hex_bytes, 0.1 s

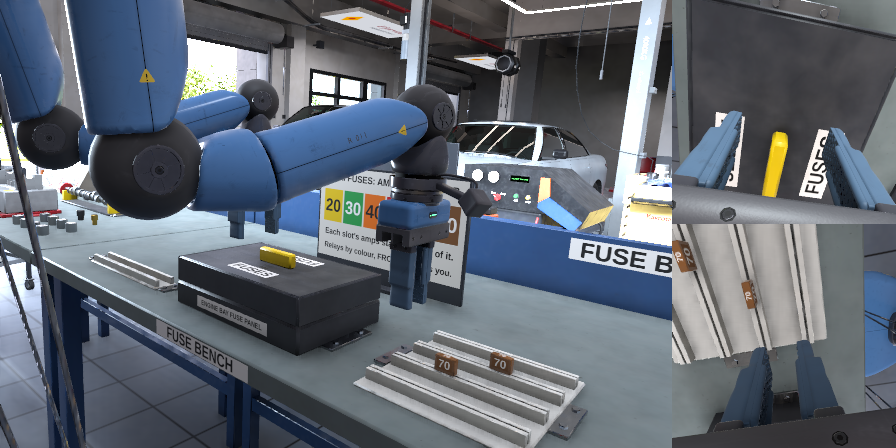R 103 197 614, 0 100 0, -65 0 -76, 24. L -137 175 887, 1 100 0, 65 0 76, 70. Base. Camera 1176, 1 18 98, 100 -5 0

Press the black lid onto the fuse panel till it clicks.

800800800800800800BF18248027B080080080040A800800800
